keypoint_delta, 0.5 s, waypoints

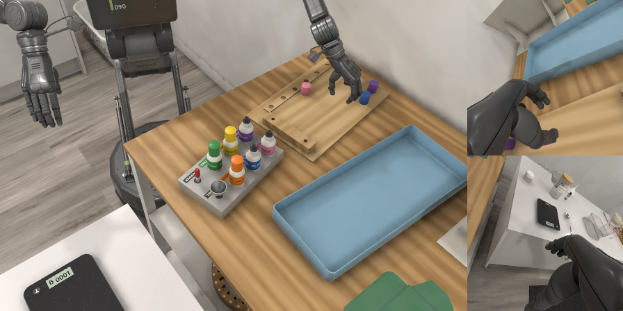R -446 765 801, 0 100 0, 22 0 -98, 96, tips 15 -12 123, 21 106 124, 4 106 125, -13 107 122, -28 104 102. L 355 949 1046, 0 100 0, -82 0 57, 44, tips 15 -17 125, 23 -76 126, 7 -76 125, -10 -40 66, -22 -39 59. Base. Camera 1081, 0 77 64, 100 0 0

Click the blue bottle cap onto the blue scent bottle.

R500500501 L622547603493499496508500503t500500500i500500500m500500500r500499499l500500500 B500500500
